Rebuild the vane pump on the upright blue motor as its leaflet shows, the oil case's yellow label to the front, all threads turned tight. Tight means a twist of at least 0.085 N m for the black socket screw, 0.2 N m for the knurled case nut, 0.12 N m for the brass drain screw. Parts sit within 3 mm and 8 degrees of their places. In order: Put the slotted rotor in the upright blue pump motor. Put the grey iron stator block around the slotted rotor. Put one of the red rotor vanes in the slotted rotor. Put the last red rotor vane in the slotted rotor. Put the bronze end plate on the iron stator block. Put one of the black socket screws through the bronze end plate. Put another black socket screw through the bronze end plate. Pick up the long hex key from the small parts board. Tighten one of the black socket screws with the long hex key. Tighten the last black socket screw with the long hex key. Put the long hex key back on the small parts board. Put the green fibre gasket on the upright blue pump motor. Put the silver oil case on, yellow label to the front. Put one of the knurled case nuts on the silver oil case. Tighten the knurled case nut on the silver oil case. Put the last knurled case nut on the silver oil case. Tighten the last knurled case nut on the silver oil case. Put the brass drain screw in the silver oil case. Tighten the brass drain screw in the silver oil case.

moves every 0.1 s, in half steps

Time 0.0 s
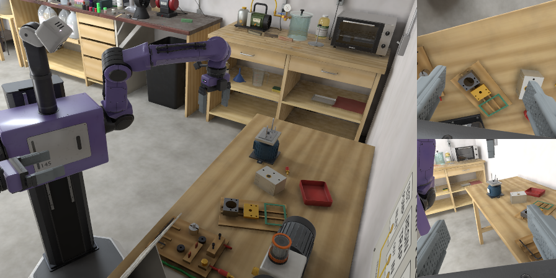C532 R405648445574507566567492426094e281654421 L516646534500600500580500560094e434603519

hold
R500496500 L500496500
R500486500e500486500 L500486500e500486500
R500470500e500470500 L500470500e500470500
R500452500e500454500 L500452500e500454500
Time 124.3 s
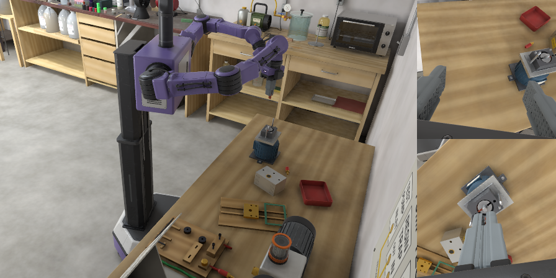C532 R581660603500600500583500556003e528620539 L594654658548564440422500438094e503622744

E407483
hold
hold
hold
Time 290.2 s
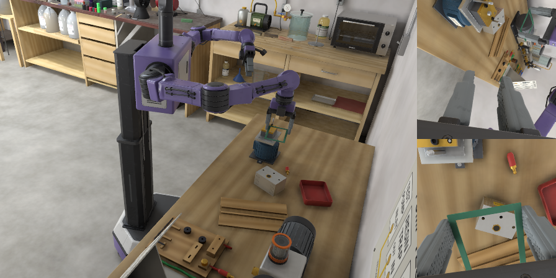C532 R586680560500600499594500465081e516624511 L563654647505557418505418443030e499637747

R512492629500514500500e552508577
R512500629502512499500e546510579
R512510629502512499500e542514585
R512514626502514499500e539514590
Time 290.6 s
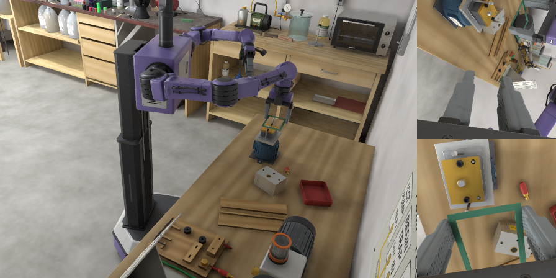C532 R588680582500600500591500458081e524625525 L563654647505557418505418443030e499637747

R510516614502512499500
R507520596502510499500
R504534564
R504546536502504499500
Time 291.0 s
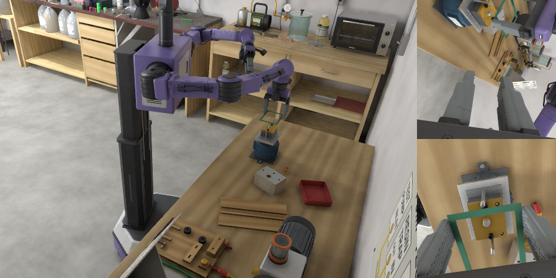C532 R590684598500600500588500453081e529628539 L564654647505557418505418443030e499637747

R503560516
R501566504
R500572500
R500570500
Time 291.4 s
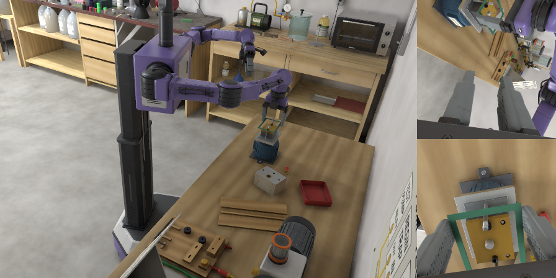C532 R590696599500600500588500452081e530634541 L564654647505557418505418443030e499637747

R500560500
R500548500
R500528497
hold
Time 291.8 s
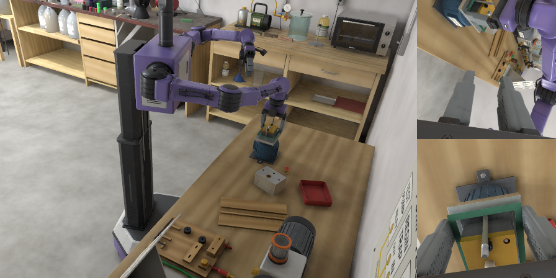C532 R590703599500600500588500452081e530638541 L564654647505557418505418443030e499637747

hold
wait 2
R498502501
R498504501497500500500
R498508501
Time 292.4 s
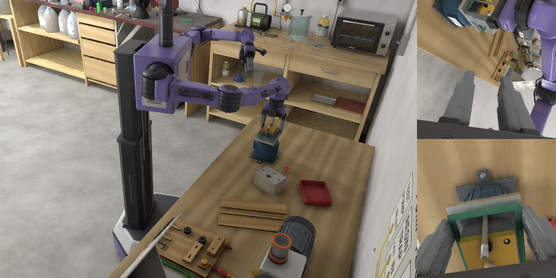C532 R590704599500600500588500452081e530639541 L564654647505557418505418443030e499637747

R500510500
R500510500
R500510500
R500510500
